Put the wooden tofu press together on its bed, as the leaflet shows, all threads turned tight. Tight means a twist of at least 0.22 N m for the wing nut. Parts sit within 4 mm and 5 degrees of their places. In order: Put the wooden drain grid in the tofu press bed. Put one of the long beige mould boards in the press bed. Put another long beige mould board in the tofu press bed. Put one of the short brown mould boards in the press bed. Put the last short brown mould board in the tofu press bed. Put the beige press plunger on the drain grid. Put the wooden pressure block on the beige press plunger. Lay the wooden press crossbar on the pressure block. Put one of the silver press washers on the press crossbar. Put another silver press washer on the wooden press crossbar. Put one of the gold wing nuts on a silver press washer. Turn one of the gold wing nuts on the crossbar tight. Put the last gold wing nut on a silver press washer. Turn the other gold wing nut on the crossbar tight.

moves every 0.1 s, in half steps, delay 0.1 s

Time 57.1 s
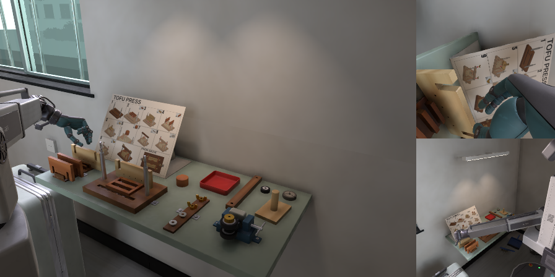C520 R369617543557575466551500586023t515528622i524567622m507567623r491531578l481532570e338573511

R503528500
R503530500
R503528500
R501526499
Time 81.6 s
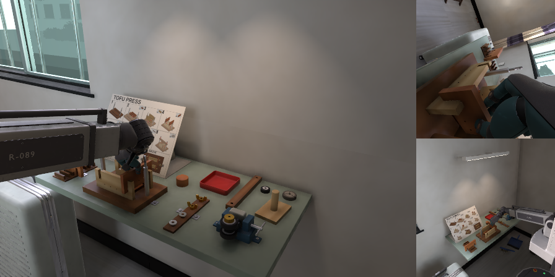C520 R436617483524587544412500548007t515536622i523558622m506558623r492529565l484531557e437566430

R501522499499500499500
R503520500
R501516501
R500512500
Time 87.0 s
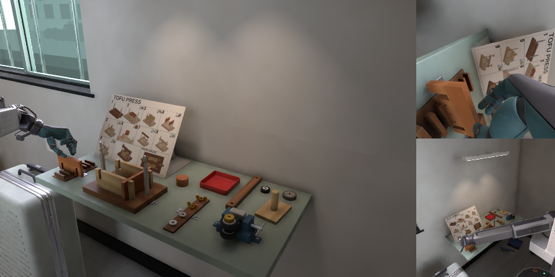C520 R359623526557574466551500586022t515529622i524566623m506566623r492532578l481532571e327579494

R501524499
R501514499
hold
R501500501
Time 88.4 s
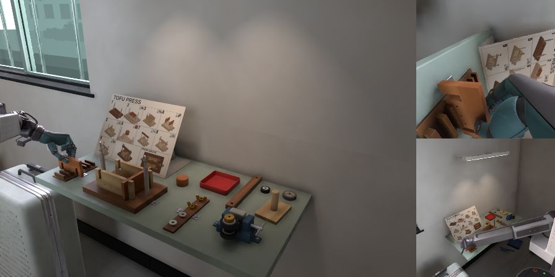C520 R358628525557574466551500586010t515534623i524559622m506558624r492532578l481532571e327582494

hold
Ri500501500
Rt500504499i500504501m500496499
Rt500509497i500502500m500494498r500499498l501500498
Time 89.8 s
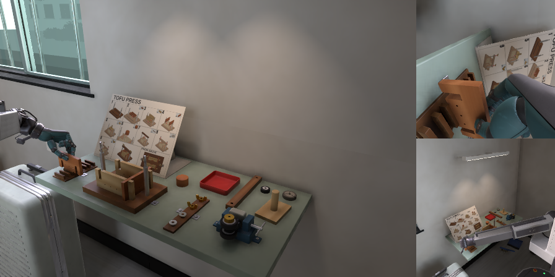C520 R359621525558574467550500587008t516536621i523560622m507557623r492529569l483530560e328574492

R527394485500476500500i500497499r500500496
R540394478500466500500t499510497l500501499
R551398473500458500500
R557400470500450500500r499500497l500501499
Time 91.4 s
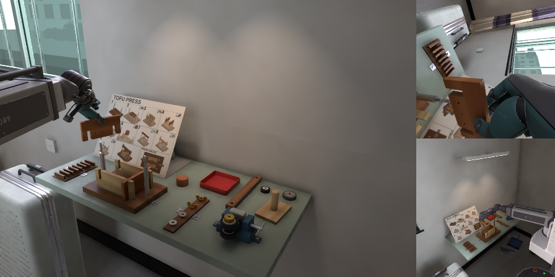C520 R406585502539574555418500558008t516536622i523560622m507557623r492529564l482531556e406547437

R514594495500488500500
R506572497
R501542499
R501518499
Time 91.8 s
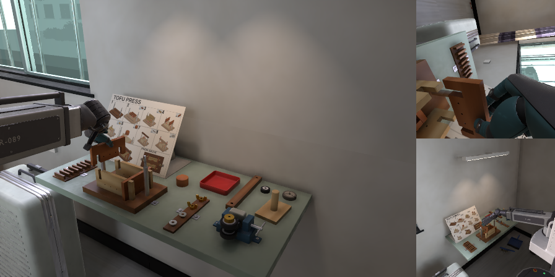C520 R408603501534574558414500551008t516535622i523560622m507557623r492529564l482531556e410560437

hold
hold
hold
Rt498510496i500498500m499493497l501500502
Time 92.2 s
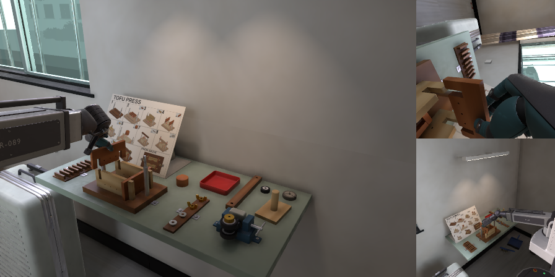C520 R408604501534574558414500551008t516535622i523560622m507557623r492529564l482531556e410560437

hold
hold
Rl501500502
hold
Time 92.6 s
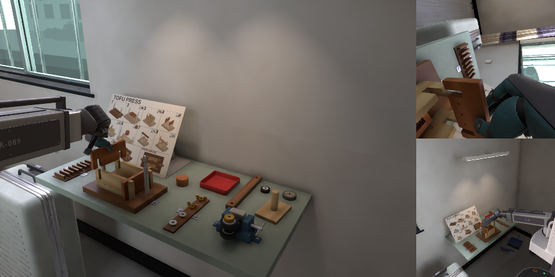C520 R408604501534574558414500551008t516536622i524560622m507557623r492529564l483531557e409560437

Ri499498499m499494497
hold
hold
hold
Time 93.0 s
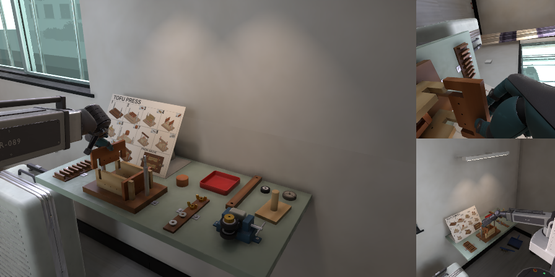C520 R408604501534574558414500551008t516536622i523561622m506558623r492529564l483531557e409560437

R503498500497492497500
R504498499494484494500
R507500499494482494500
R507498499494486494500
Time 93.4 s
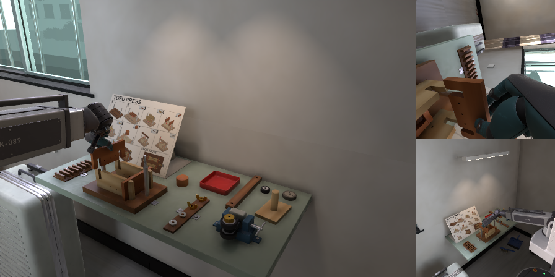C520 R408604501531575559410504543008t516536622i523561622m506558623r492529564l483531557e412559439

R506498500497492497500
hold
hold
hold
R501506499
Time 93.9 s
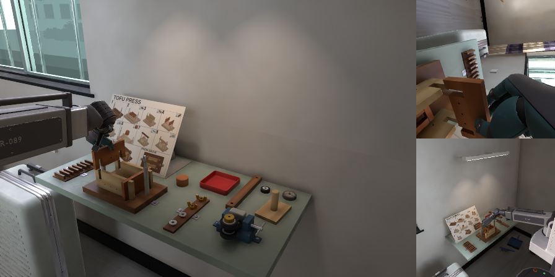C520 R408604501530575559408506539008t516536622i523561622m506558623r492529564l483531557e413559440

R501512499
R503518500
R503522500
R503524500
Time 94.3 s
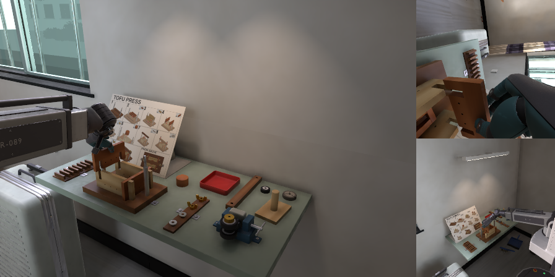C520 R408608501530575559408506540008t516536622i523561622m506558623r492529564l483531557e413562440

R501526499
R501524499
R503520500
R503512500
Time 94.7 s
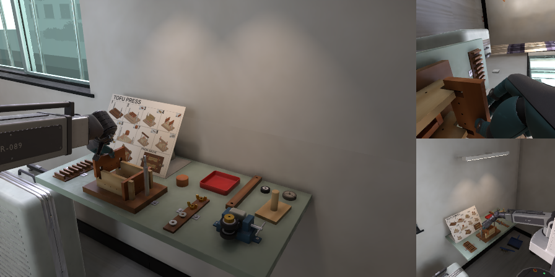C520 R408612501530575559408506540008t516536622i523561622m506558623r492529564l483531557e413566440

hold
hold
hold
R503502500
R503504500
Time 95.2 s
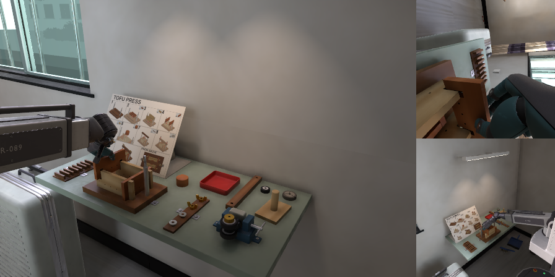C520 R408614501530575559408506540008t516536622i523561622m506558623r492529564l483531557e413567440

R503508500
R503510500
R501510499
R501510499
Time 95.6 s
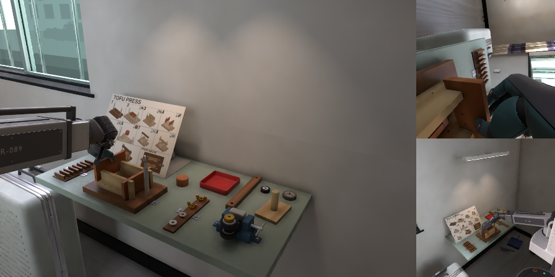C520 R408616501530575559408506539008t516536622i523561622m506558623r492529564l483531557e413568440

R503506500
R503502500
hold
hold
R503510500
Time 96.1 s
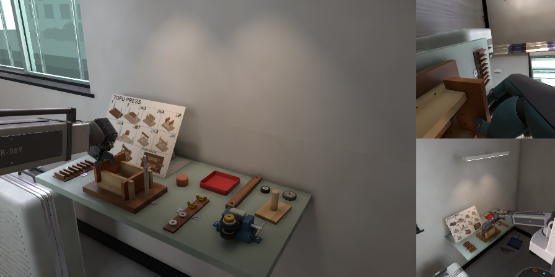C520 R408617501530575559408506540008t515536622i523561622m506558623r492529564l483531557e413569440

R503522500501500501500
R503520500
R501514499
R501512499
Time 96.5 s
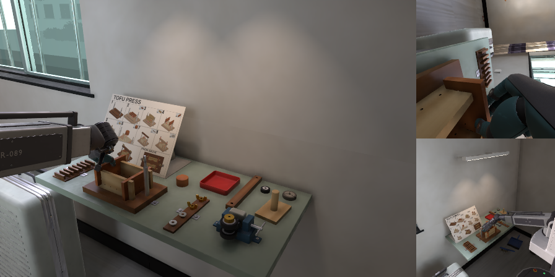C520 R408620501530575559408505540008t515536622i523561622m506558623r492529564l483531557e413573440

R501512501
R501512501
R503512500
hold
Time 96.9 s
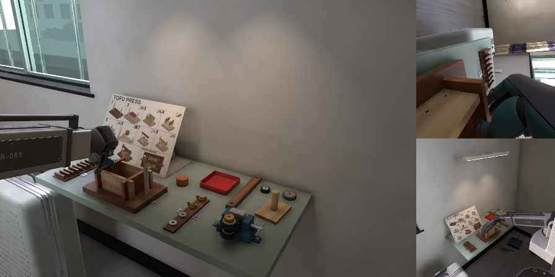C520 R408623501530575559408505540008t515536622i523561622m506558623r492529564l483531557e413575440

hold
hold
Rt497494500i500502500m501502500l500500502
Rt498494500i499502500
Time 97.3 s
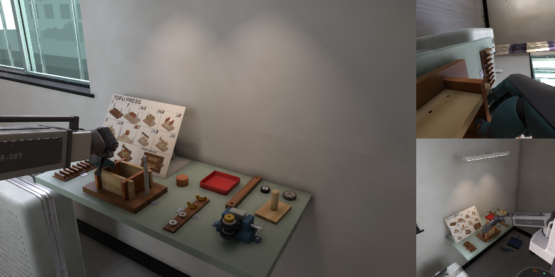C520 R408624501530575559408505540009t515535622i523561622m506558623r492529564l482531557e413575440

Ri499502500m501502500
Rt499493500i500502500m500502500
Rt498494500i500503500m499503500
Rt499497500i500504501
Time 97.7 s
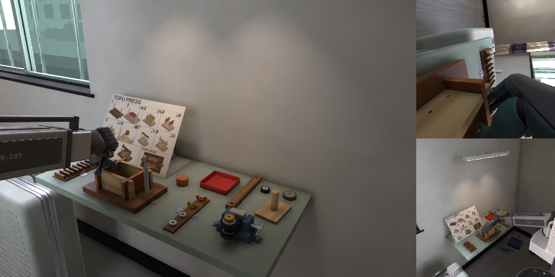C520 R408624501530575559408505540020t513527622i522564622m507561623r492529564l482531558e413575440

Ri499501500m499503500
Ri499499500
Ri499500500m499503500
Ri499500500
hold
R501500501m499502500
R501494501t503500501i503503501m501507501r500502510l500501512
R501468501t503496501i503507501m501512501
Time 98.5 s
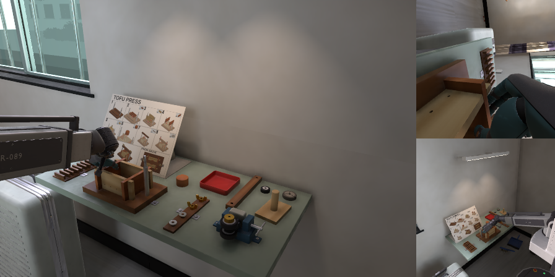C520 R408623501530575559408505539022t513527622i521566623m505562622r492529566l482531560e413575440

R506438500500502500500t502495500i503507500m502516501
R520410498500506500500i501505500m501515501r500501503l501502505
R538396497500510500500m500513501r499501503l501501502
R565408490501518501500m499504500
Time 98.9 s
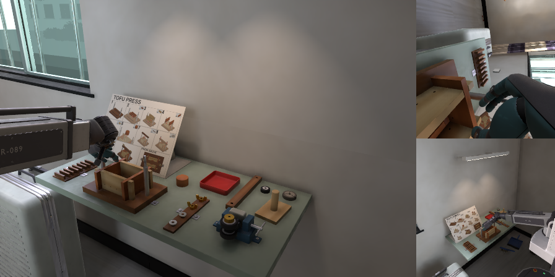C520 R411609500532575559409506542037t515522622i524572623m507577623r492531575l481532570e415561438

R592428481503524500500m499496500
R607454475501528499500m499494500r500500501
R614474474501530499500
R619484474503530497500
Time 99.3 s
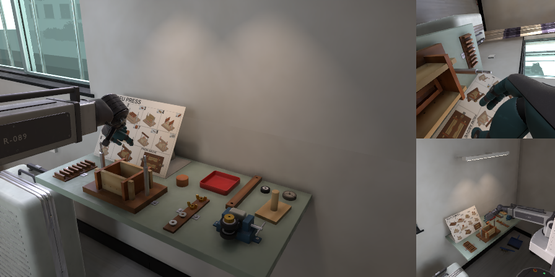C520 R431595496541574553418505557037t514522622i524573623m506575623r491531578l481532571e426552432

R622486474503530497500m500499500
R621488476501532499500
R619490474501532499500
R621494473503530497500
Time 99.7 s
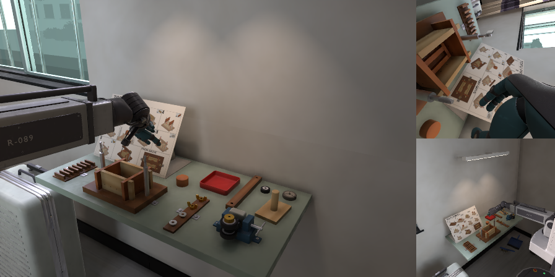C520 R457592490553573543433504574036t514522622i524573623m506573623r491531578l481532571e440550428

R622498474503530497500
R621504476501532499500
R619512474500532497500
R619520474501532496500
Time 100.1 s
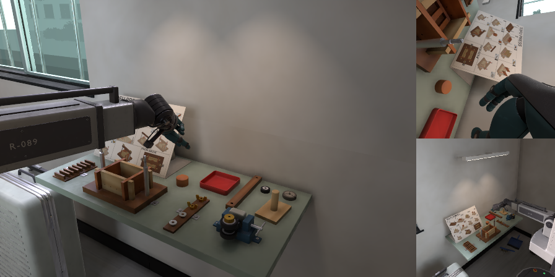C520 R484592483562572531452503587036t514522622i524573623m506573623r491531578l481532571e455552425

R618526475503530497500
R618528475501530499500
R618532475501530499500
R616534477500530497500
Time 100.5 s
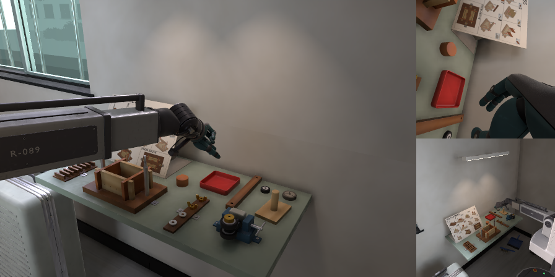C520 R513599476568571516475502597036t514522622i524573623m506573623r491531578l481532571e470557425

R616534477500530497500
R616532477503530497500
R617534474503530497500
R614538477501530499500
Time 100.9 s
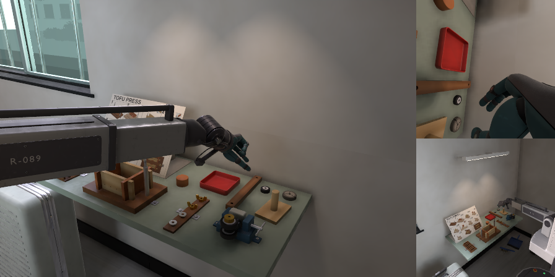C520 R535605471571570503494501600036t514522622i524573623m506573623r491531578l481532571e487564426

R602540479501526499500
R570546486500518497500
R533548494
R510530499
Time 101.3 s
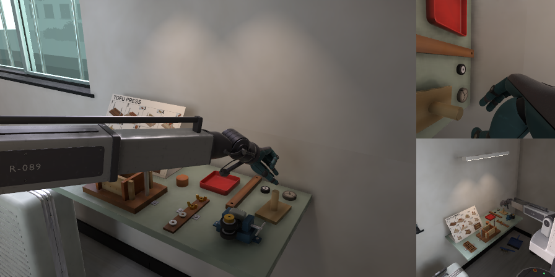C520 R553614467571570492510501599036t514522622i524573623m506573623r491531578l481532571e498573428

R503510500500502500500
hold
hold
hold
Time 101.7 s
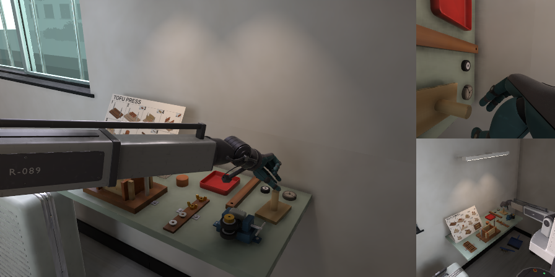C520 R554617467571570491511500599036t514522622i524573623m506573623r491531578l481532571e499574428

hold
hold
R499502501
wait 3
R500512500
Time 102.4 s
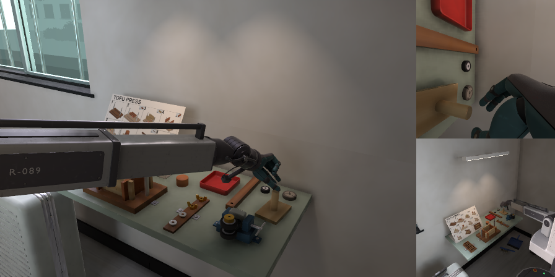C520 R554617467571570491511501599036t514522622i524573623m506573623r491531578l481532571e498574428

R501524501
R501530501500502500500
R501530501
R501530501
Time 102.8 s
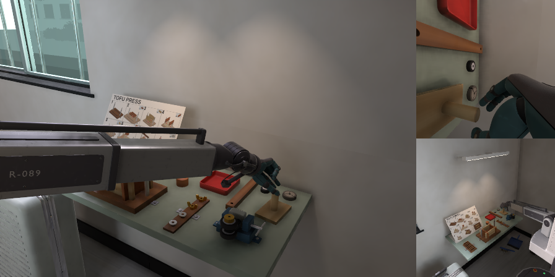C520 R554623467571570491512500599036t514522622i524573623m506573623r491531578l481532571e498579429

R501526501
R501514501
R500504500501502501500
hold
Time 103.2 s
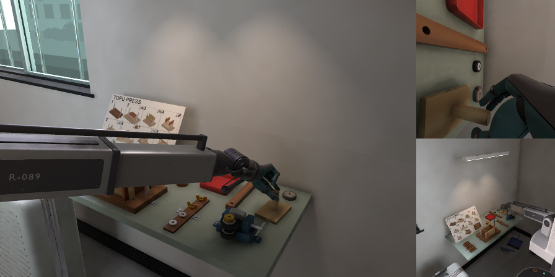C520 R554626467571570491513500599036t514522622i524573623m506573623r491531578l481532571e499582429

R500500500500500500500
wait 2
Rt501501500i500497500m500498500
Rt501505500i500494500m500495500
Ri500494500m500495500
Ri500493500m500495500
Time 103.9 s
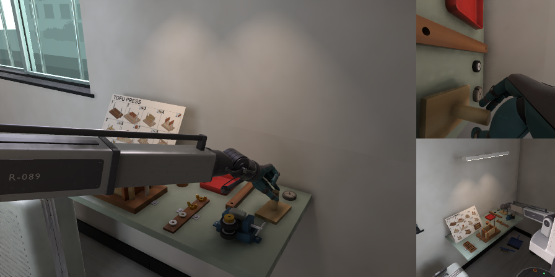C520 R554626467571570491513500599028t515525622i524568623m506569623r491531578l481532571e499582429

Rt500504500i500494500m500495500
Rt500504500i500494499m500495500
Ri500494499m500495500
Rt500499500i500499500m500495500
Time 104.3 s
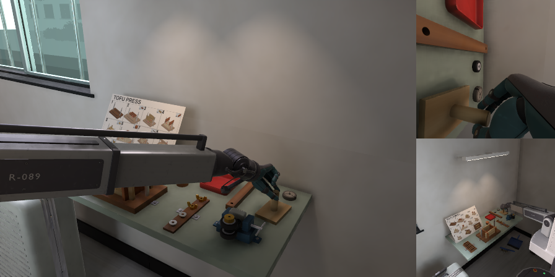C520 R554626467571570491513500599021t515527622i524563623m506564623r491531578l481532571e499582429

Ri499500500m500495500
Rm500495500
Rt500505499i499497499m500499499
Rt501511497i500495499m500498498r500499497l501500498
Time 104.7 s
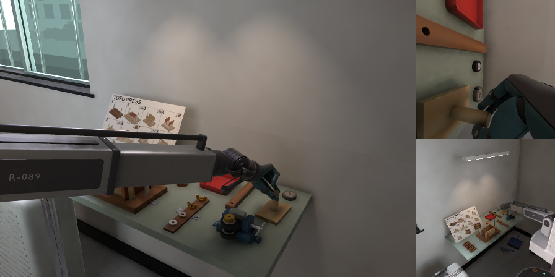C520 R554626467571570491513500599021t515525622i523563623m506560624r491531578l481532571e499582429

Rt501512497i500495499m500497498r500499496l502499496
Rr500499496
Rt500509498r500499496l502500496
Ri499494499r500499496l502500496
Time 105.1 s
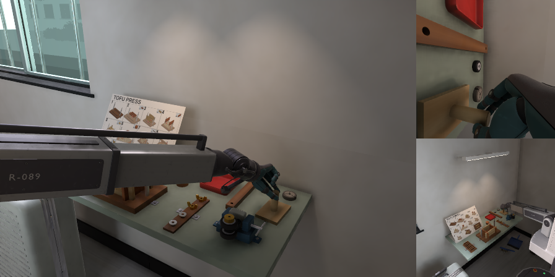C520 R554626467571570491513500599018t515528622i524562623m506561623r492530575l482531567e499582429

Rr500499496
R500496500r500499496l501499496
R494470503500498500500i499496499r500499496l501499496
R484442507500492500500
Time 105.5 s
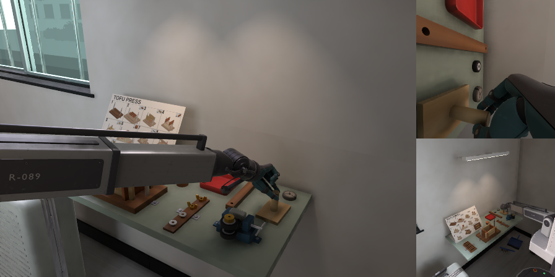C520 R554625467571570491513500599018t515528622i524561623m506560623r492529571l483531562e498580429

R457426516500482500500t502510497r500499496l500500498
R429422524500470500500t502511497i499495499m500496498r500499496l500501498
R415422529500464500500t502512497i499494499m500495498r500500496
R412426532500462500500t502513496l500501499
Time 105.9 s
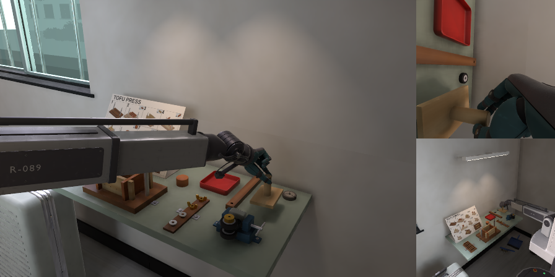C520 R542609472572570503496500600018t515528622i524562623m506560623r492528567l483531558e490566427

R409430532501462501500r500500497
R409430532501460501500i499493498r500500497
R412428532500460500500l501500500
R412430532500460500500
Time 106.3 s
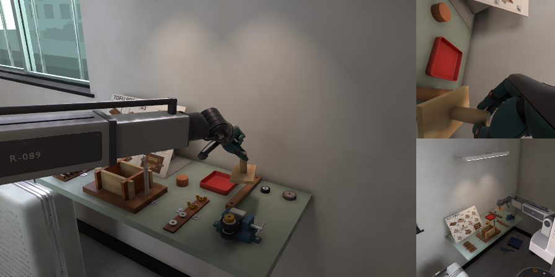C520 R522593479568570523468500595017t515528622i524562623m507560623r492528565l483531557e480552426

R407434531501460501500
R403438529501460501500
R398446526501458501500
R395458521500458503500
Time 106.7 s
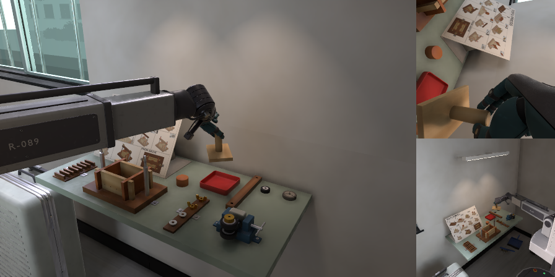C520 R500579487558569542441500581017t515528622i524562623m507560623r492528564l483531556e471541427

R391470516499458501500
R387482512500458500500
R382490508501458501500
R383498505500458503500
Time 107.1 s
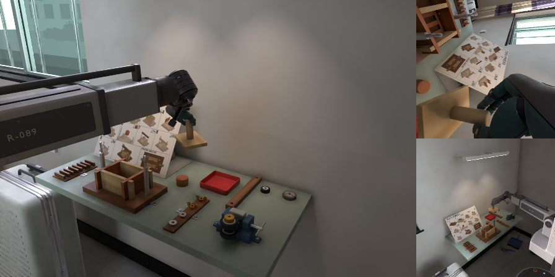C520 R475573490543569558419501559017t515528622i524562623m507560623r492528564l483531556e460537428

R384502503500458503500
R384502503499458501500
R384506503499458501500
R385514505500458503500
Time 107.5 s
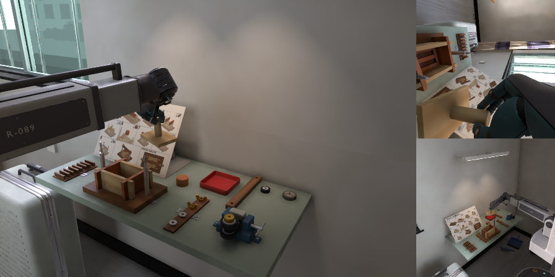C520 R445573492520569569404500528017t515528622i524562623m507560623r492528564l483531556e448537432

R395538504500462503500
R409564504499468501500
R439588503499476501500
R466600502499486501500
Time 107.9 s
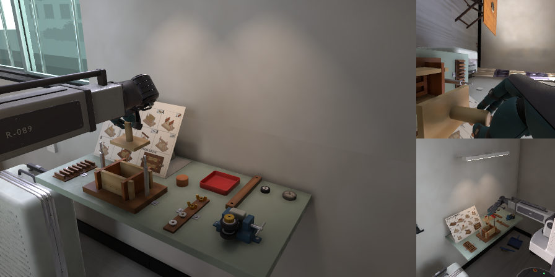C520 R425583493504569572400500506017t515528622i524562623m507560623r492528564l483531556e438548437

R486584500499494501500
R499558499
R501532499
R501514499
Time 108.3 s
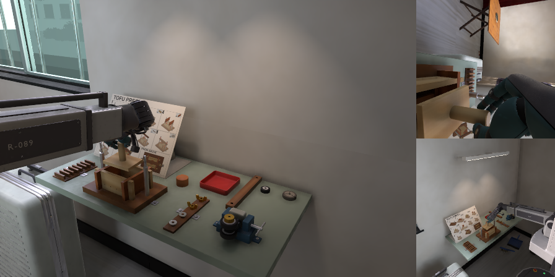C520 R422599493501569572400500501017t516528622i524562623m507560623r492528564l483531556e437559437

R503504500500500500500t503511497m499496498
Rt502509498i498494499m499497499
R503500500r500501499
hold
